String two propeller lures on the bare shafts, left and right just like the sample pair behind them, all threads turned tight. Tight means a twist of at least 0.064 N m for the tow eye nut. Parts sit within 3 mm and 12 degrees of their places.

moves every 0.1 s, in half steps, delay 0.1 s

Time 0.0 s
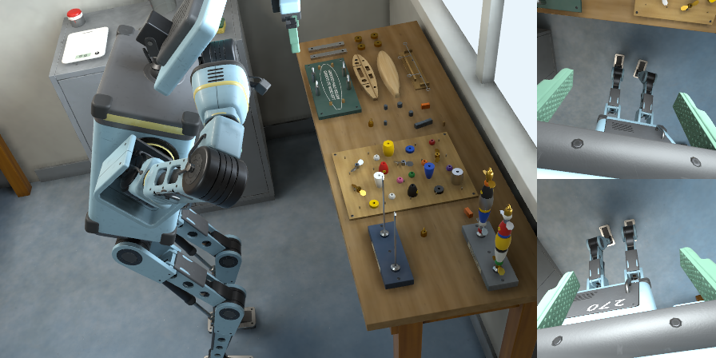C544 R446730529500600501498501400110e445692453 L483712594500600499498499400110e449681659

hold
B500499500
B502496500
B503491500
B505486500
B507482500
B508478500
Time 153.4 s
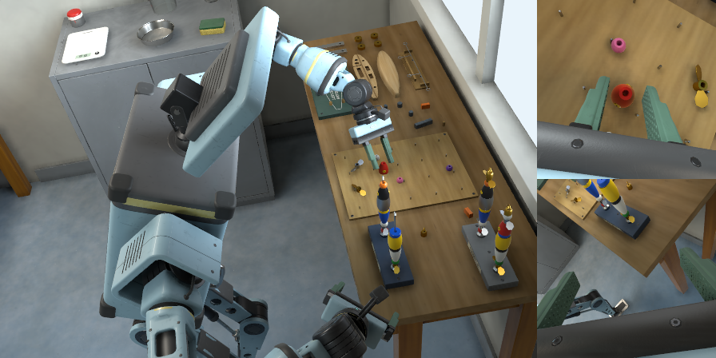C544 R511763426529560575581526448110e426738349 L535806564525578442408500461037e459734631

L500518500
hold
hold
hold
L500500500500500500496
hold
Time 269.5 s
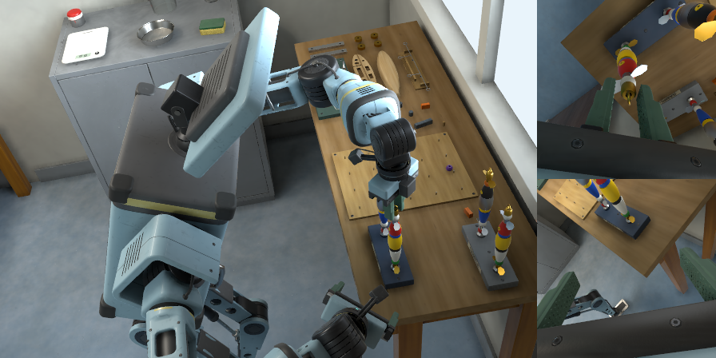C544 R511763426529560575581526448110e426737349 L529757477500600500566500575025e499714547

L500500500498406499500
L500500500498398499500
L500500500500394500500e496486499
L502500501501394498500
L500500500500396497500
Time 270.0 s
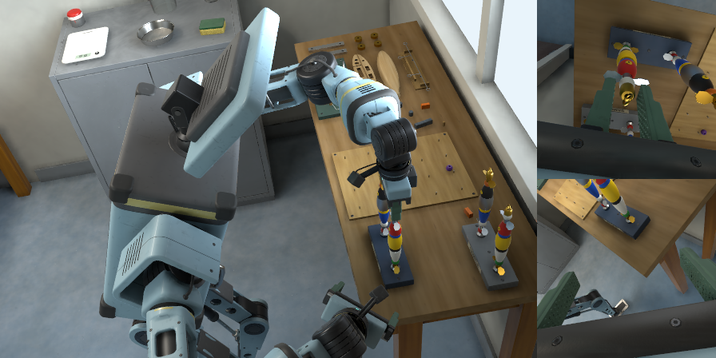C544 R511763426529560575581526448110e426738349 L529757477500600500484500599025e498712547

L500502500498396499500e498490499
L500502500498394499500
L500500500500394500500e495484496
L500502500500396500500
L500500500500396497500
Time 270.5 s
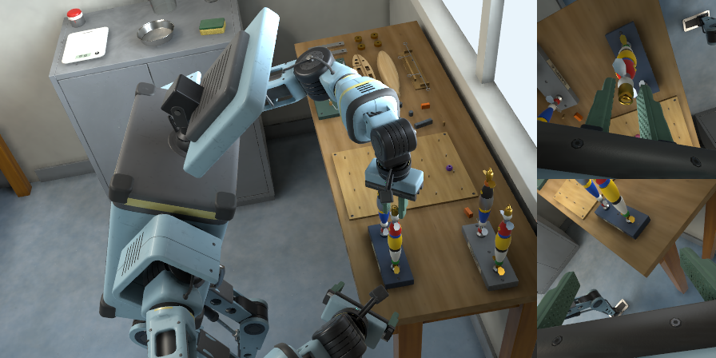C544 R511763426529560575581526448110e426737349 L529757477500600500410500543025e497709547

L500500500500396497500e494488501
L500500500498396499500
L500500500500394500500e492482494
L500500500500394500500
L500500500498396499500
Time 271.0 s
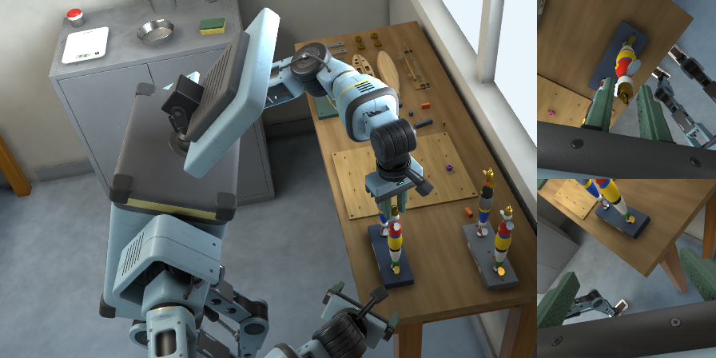C544 R511763426529560575581526448110e426738349 L529757477500600501414500450025e496705546

L502500501498396499500e492482501
L502500501498394499500
L500498500500396497500
L500500500500396500500e488480496
L500500500500396500500
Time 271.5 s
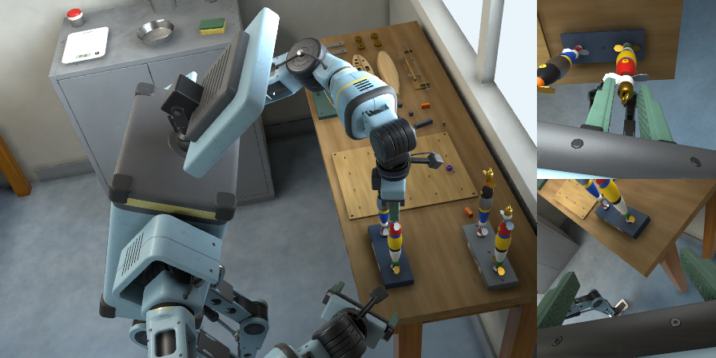C544 R511763426529560575581526448110e426737349 L529757477500600500492500400025e494701545

L500498500498396499500
L500500500498394499500e491482493
L502498501500396497500
L500500500500396497500e487478487
L500500500498398499500
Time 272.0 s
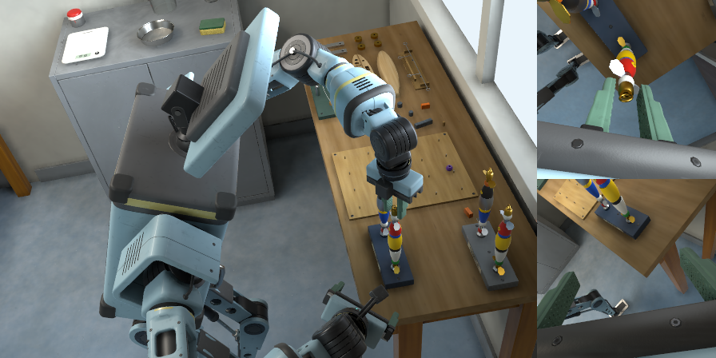C544 R511763426529560575581526448110e426738349 L529757477500600500578500437025e491696543

L500500500498410499500
L500500500500428500500e490488490
L500500500500460500500
L500500500500486500500
hold
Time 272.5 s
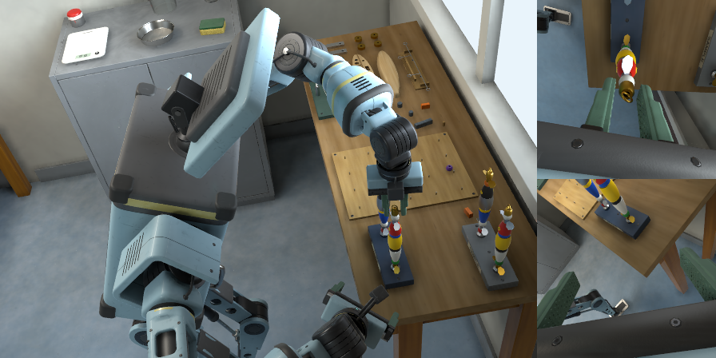C544 R511763426529560575581526448110e427738349 L529757477500600500600500494025e488692541

hold
L502500501500500500492
hold
L500500500500500500492
hold
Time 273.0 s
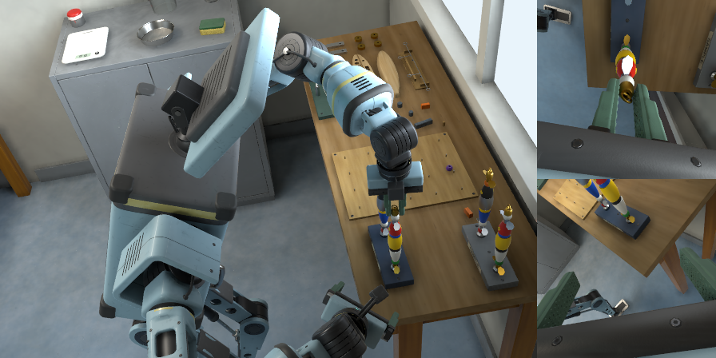C544 R511763426529560575581526448110e426738349 L529757477500600500600500495014e488692541

L500500500500502500494
hold
L500500500500504500494
L500500500500522500500
L500500500500548500500
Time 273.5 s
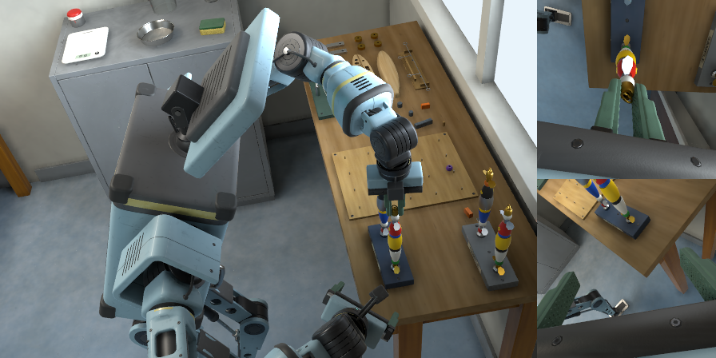C544 R511763426529560575581526448110e426738349 L529757477500600500600500491014e488692541

L500500500500576500500e509510505
L500500500502594501500
L500500500502602501500
L500500500500604503500e513520510
L500500500500604503500
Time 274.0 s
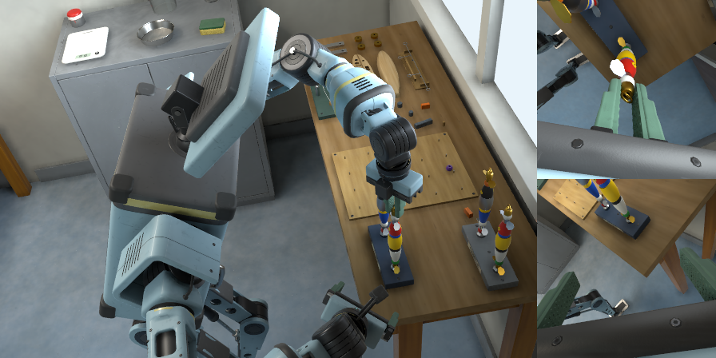C544 R511763426529560575581526448110e426738349 L529757477501600500565500424014e491696544

L500500500502604501500
L500500500502606501500e509518505
L500500500500606503500
L500500500500604503500e508516503
L500500500502604501500
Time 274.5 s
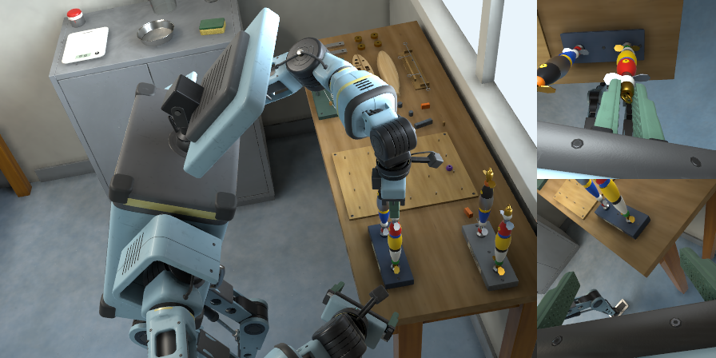C544 R511763426529560575581526448110e427738349 L529757477500600500474500403014e494701546

L500500500502606501500
L500500500502606501500e507516501
L500500500502606501500
L500500500502604501500e504512501
L500500500502604501500
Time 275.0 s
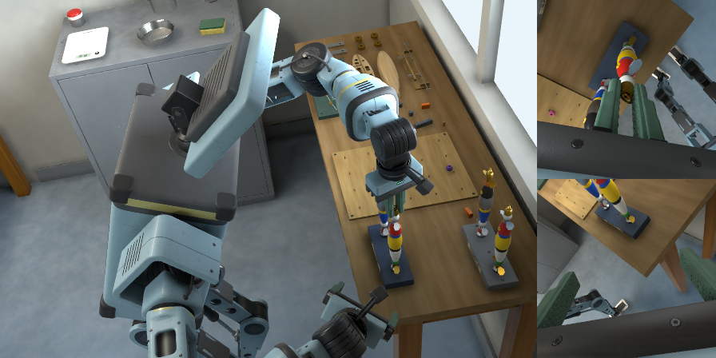C544 R511763426529560575581526448110e427738349 L529757477500600500405500467014e496705547

L500500500500604503500e504512501
L500500500500604503500
L500500500502606501500
L500500500502606501500e504512498
L500500500500606503500
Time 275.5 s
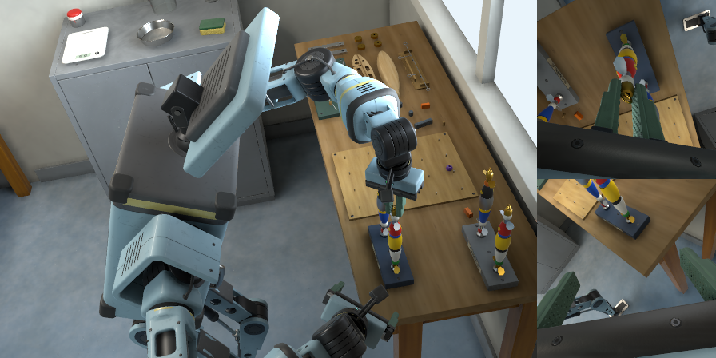C544 R511763426529560575581526448110e426737349 L530757477500600500419500559014e497709547

L500500500500604503500e503510500
L500500500500604503500
L500500500502606501500
L500500500500606500500e503506500
L500500500500604503500
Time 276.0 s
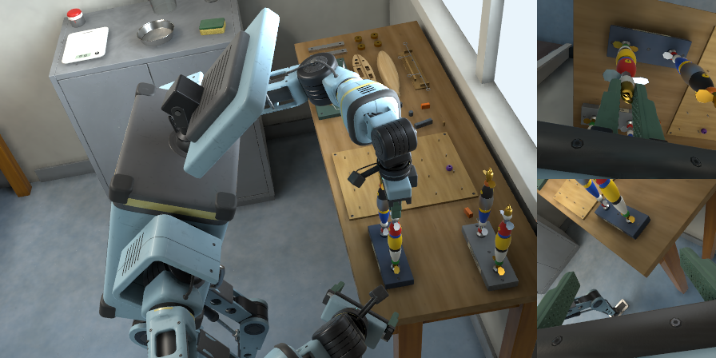C544 R511763426529560575581526448110e426738349 L530757477500600500503500600014e498713547

L500500500502602501500
L500500500502590501500
L500500500500572500500e500502503
L500500500500542500500
hold
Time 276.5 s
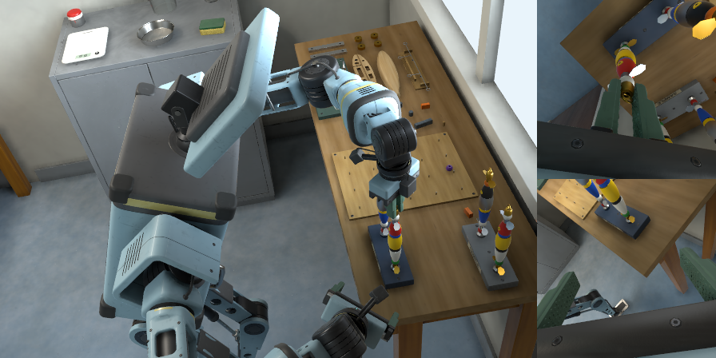C544 R511763426529560575581526448110e426738349 L530757477500600500573500568014e499714547

hold
hold
L500500500500500500511
hold
hold
hold
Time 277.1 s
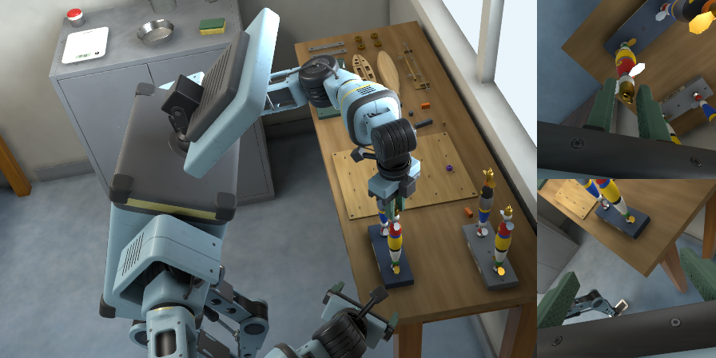C544 R511763426529560575581526448110e426738349 L530757477500600500575500566025e499714547

L500500500500486500500
L500500500500464500500
L500500500500438500500
L500500500500414500500e497492500
L500500500498400499500
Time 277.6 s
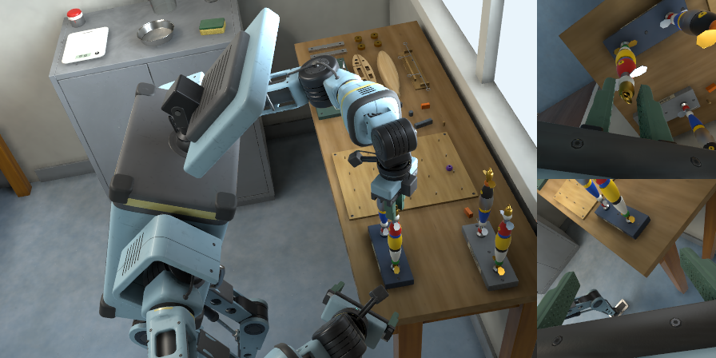C544 R511763426529560575581526448110e426738349 L530757477500600500556500583025e499714547

L500500500500396497500e496486502
L500500500501396498500
L500498500500396500500
L500502500498396499500e498490499
L500500500498394499500
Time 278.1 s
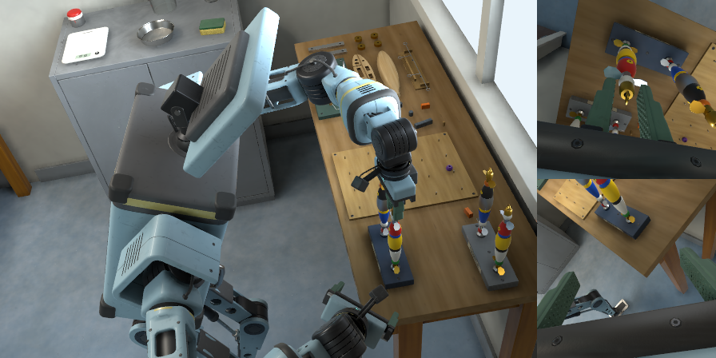C544 R511763426529560575581526448110e426737349 L530757477500600500466500594025e498712547

L500498500498396499500e496482499
L500500500500396500500
L500500500501396498500
L500500500500396497500e496484499
L500500500498396499500
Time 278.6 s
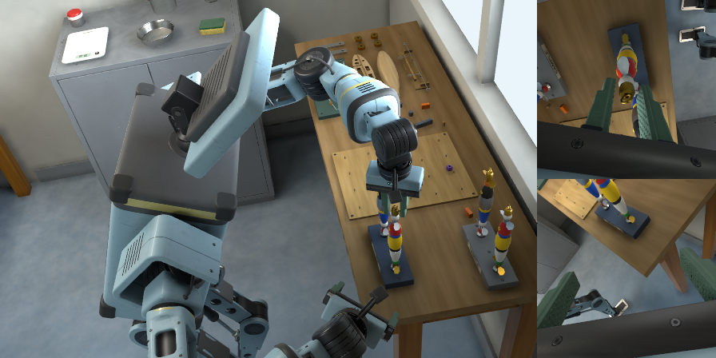C544 R511763426529560575581526448110e426738349 L530757477500600500403500525025e497708547

Re501498498 L500500500498396499500e494484498
L500504500500396500500
L498498499500396500500e491480495
L500496500498394499500
L500500500500394497500
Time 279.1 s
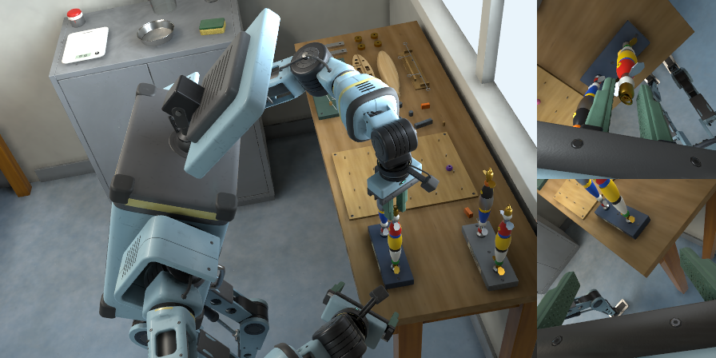C544 R511763426529560575581526448110e426737349 L529757477500600500424500435025e495704546

L500502500500396500500
L500500500500396500500e489480494
L502498501498396499500
L500498500500396497500
L499500502498396499500e491480493
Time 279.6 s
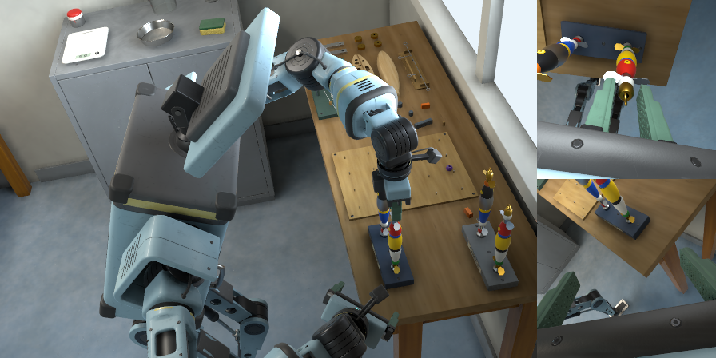C544 R511763426529560575581526448110e426737349 L530757477500600500511500401025e493699545

L500500500498394499500
L500500500498396499500
L498500499500396500500e487480487
Re499504502 L500500500500402500500
L500498500500418497500
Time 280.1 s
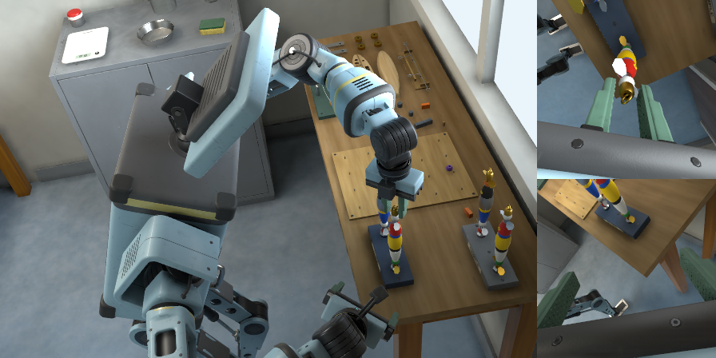C544 R511763426529560575581526448110e426737349 L529757477500600500588500452025e490695543

L500502500501444498500
L500498500500474500500
L500500500
hold
hold
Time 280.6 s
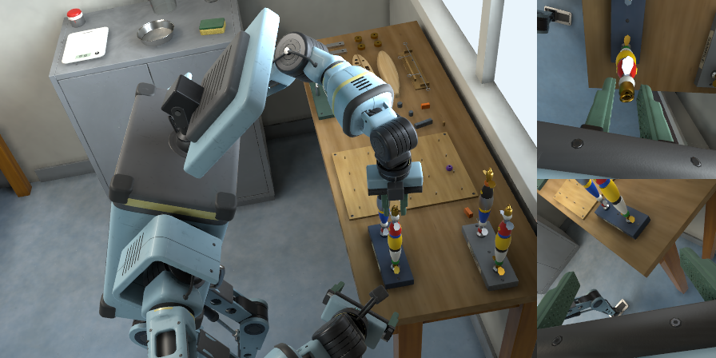C544 R511763426529560575581526448110e426738349 L529757477500600500600500494025e489692542

L500500500500500500492
hold
L500500500500500500492
hold
L500500500500500500494
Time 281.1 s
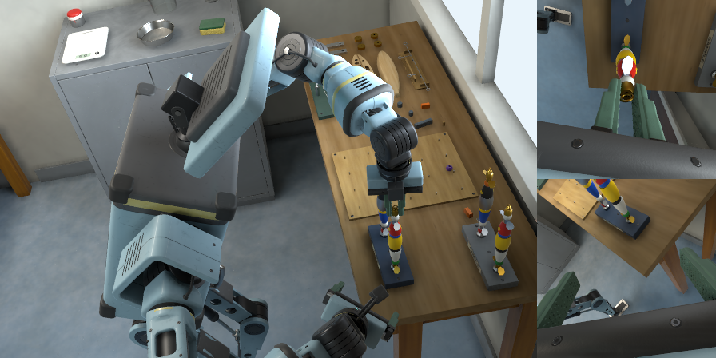C544 R511763426529560575581526448110e426738349 L529757477500600500600500494014e489692542

hold
L500500500500514500494
L500500500500536500500
L500500500500562500500e506508505
L500500500500586500500
L500500500502600501500
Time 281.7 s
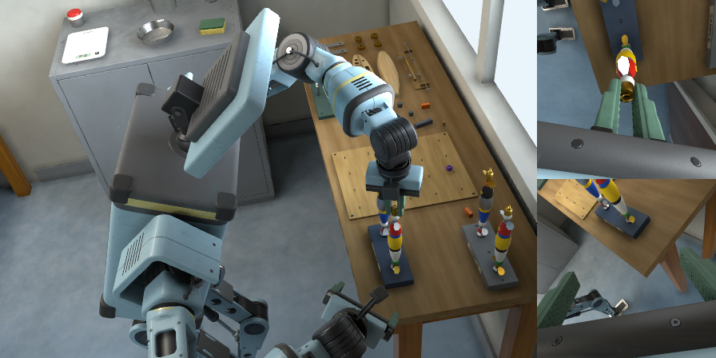C544 R511763426529560575581526448110e427738349 L529757477500600500592500461014e490694542

L500500500502602501500e513520506
L500500500500604503500
L500500500500606503500e511518506
L501500498500606503500
L501500498502604501500e506516505
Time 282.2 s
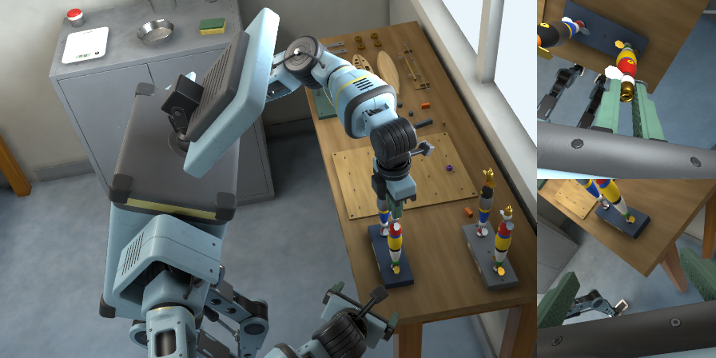C544 R511763426529560575581526448110e426738349 L529757477500600500521500402014e493699545

L501500498502604501500
L501500498502604501500
L501500498500604503500e505514504
L501500498499604502500
L501500498500606500500
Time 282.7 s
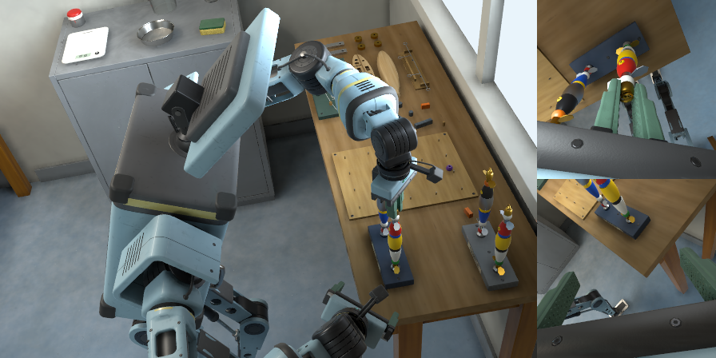C544 R511763426529560575581526448110e427738349 L529757477500600500431500427014e495703546

L501500498500606500500e507514501
L501500498500606503500
L500500497502604501500
L500500497500604500500e504510501
L500500497499604502500
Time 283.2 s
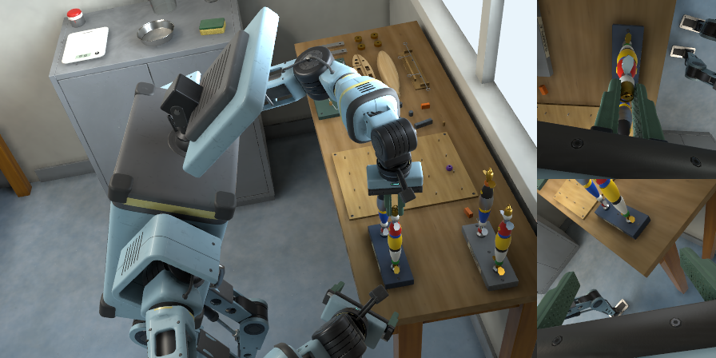C544 R511763426529560575581526448110e426737349 L530757477500600501401500515014e497708547

L498500499500604503500
L498500499500606503500e503510500
L498500499500606503500
L498500499502606501500
L498500499502604501500e503512500
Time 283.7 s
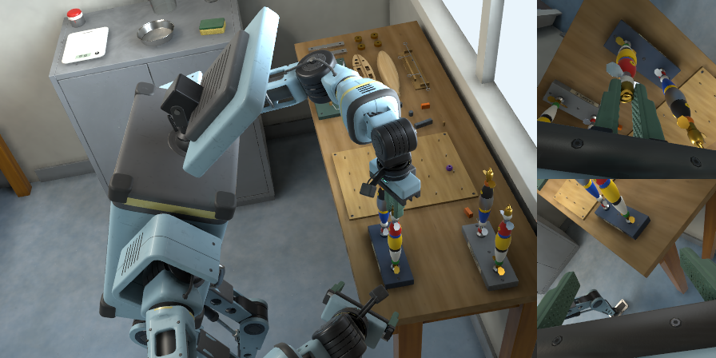C544 R511763426529560575581526448110e426737349 L530757477500600500457500590014e498711547

L498500499500604503500
L498500499500604503500e501504498
L500500500500604503500
L500500500500596503500
L500500500500582500500
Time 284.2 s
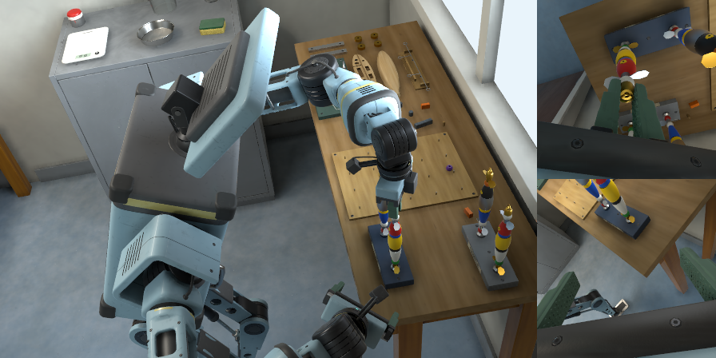C544 R511763426529560575581526448110e426738349 L530757477500600500549500587014e499713547

L500500500500556500500
L500500500500526500500
L500500500500508500500
hold
hold
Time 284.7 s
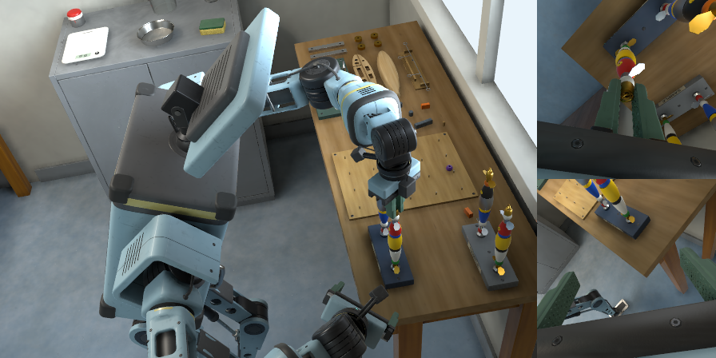C544 R511763426529560575581526448110e426738349 L530757477500600500576500565014e499715547

L500500500500500500511
hold
hold
hold
L500500500500486500500e498492499
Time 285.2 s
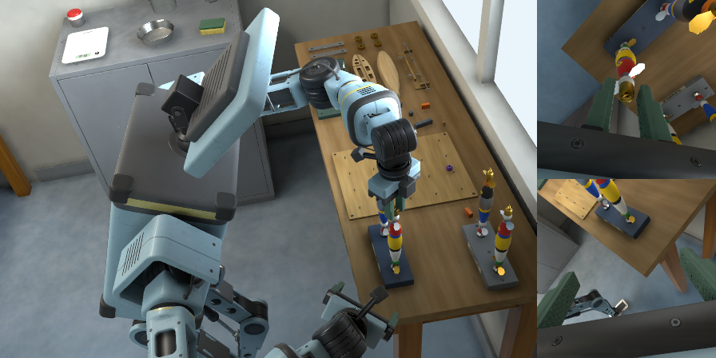C544 R511763426529560575581526448110e426738349 L530757477500600500576500565025e499715547

L500500500500464500500
L500500500500438500500
L500502500500414500500e497492500
L500500500498400499500
L500498500500396497500
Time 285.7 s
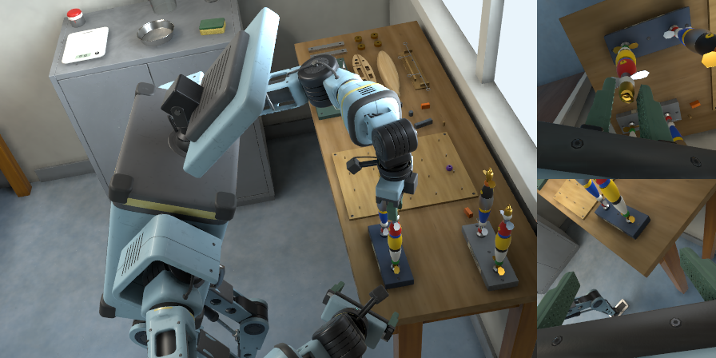C544 R511763426529560575581526448110e426737349 L530757477500600500533500594025e499714547

L500502500501396498500e496488499
L500500500500396500500
L500498500498394499500
L500500500498396499500e498490499
L500500500501396498500
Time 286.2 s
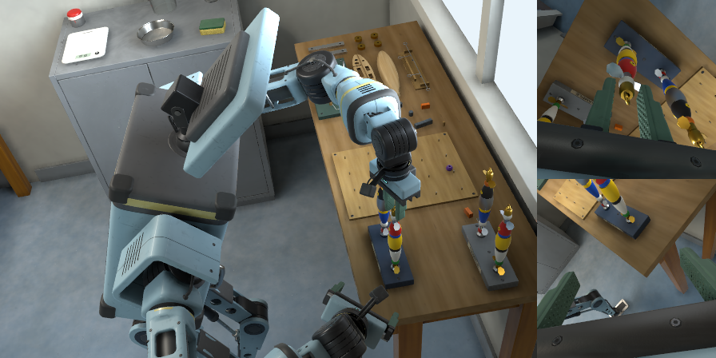C544 R511763426529560575581526448110e426738349 L530757477500600500441500581025e498711547

L500500500501396498500e494484498
L500500500498396499500
L500500500498394499500e496486502
L500500500500394500500
Re500500500 L500500500500394500500e492484497
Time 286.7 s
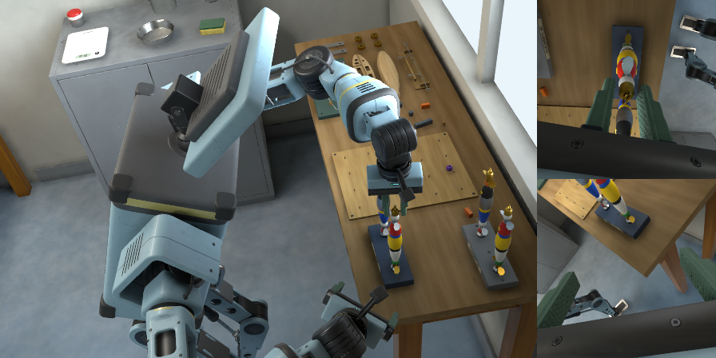C544 R511763426529560575581526448110e426737349 L530757477500600500400500497025e497708547

L500502500498396499500
L500500500500396497500
L500500500501396498500e491482495
L500500500500396500500
L500498500498396499500
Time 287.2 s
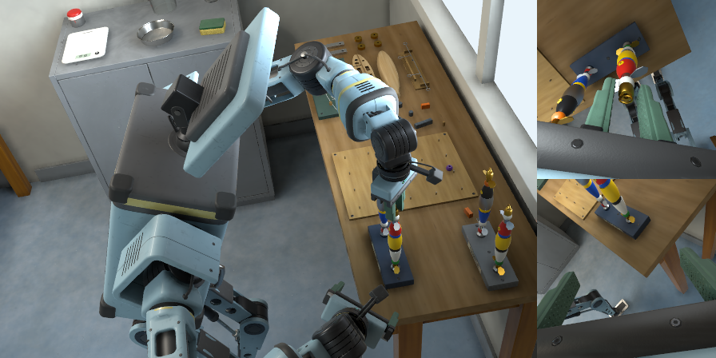C544 R511763426529560575581526448110e426737349 L530757477500600501445501416025e495704546

L500500500498396499500e491482498
L500500500498396499500
L500498500500394497500
L500498500501396498500e488480493
L500500500500396500500
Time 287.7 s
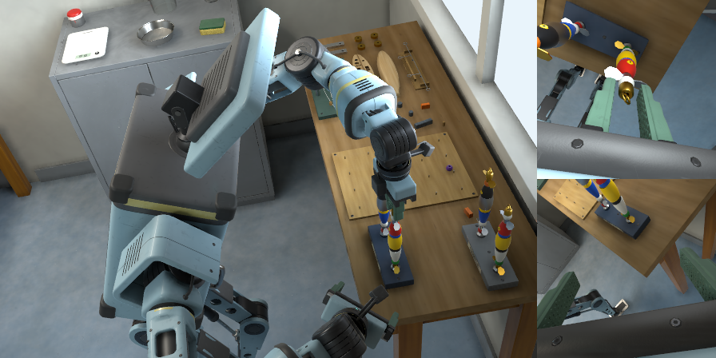C544 R511763426529560575581526448110e426738349 L529757477500600500538500408025e493699545

L500500500498394499500e487478494
L500502500498396499500
L500498500498404499500e487480490
L500500500498418499500
L500500500500444500500
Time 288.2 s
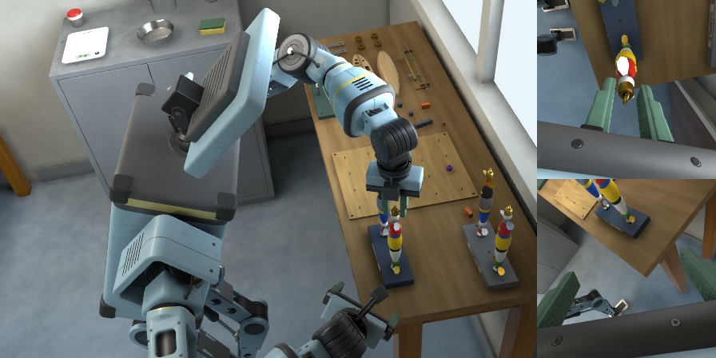C544 R511763426529560575581526448110e427738349 L529757477500600500597500475025e490694543

L500500500500472500500
hold
hold
hold
L500500500500502500492
hold
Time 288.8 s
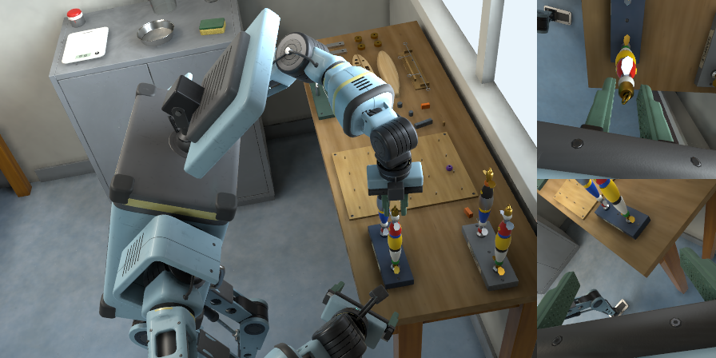C544 R511763426529560575581526448110e427738349 L529757477500600500600500493025e489693542

L500500500500500500492
hold
L500500500500500500494
hold
L500500500500500500494
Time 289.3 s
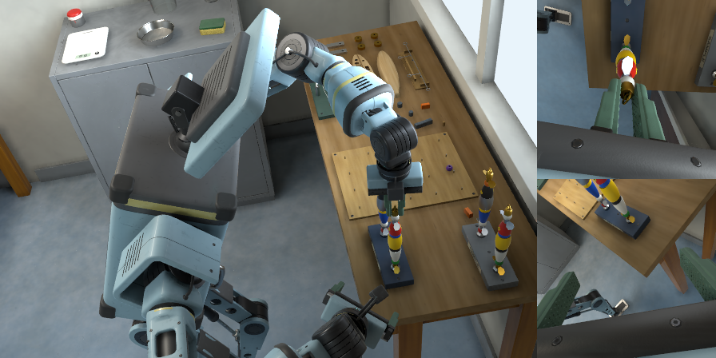C544 R511763426529560575581526448110e426738349 L529757477500600500600500493014e489693542

hold
L500500500500512500500
L500500500500536500500
L500500500500562500500e506508505
L500500500502586501500
L500500500502600501500
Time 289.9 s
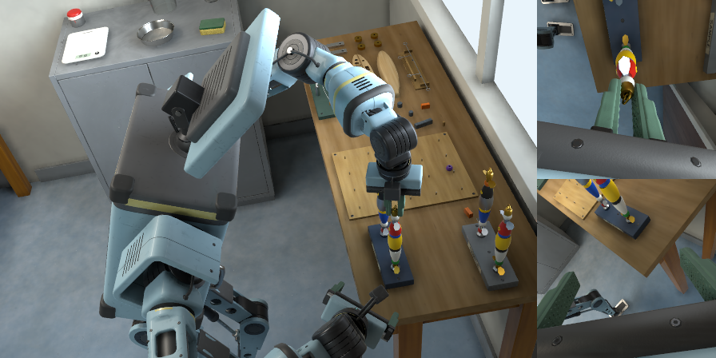C544 R511763426529560575581526448110e427738349 L529757477500600500595500469014e490694543

L500500500502604501500e511518509
L500500500500604503500
L500500500500604503500e509516505
L500500500502604501500
L500500500502604501500
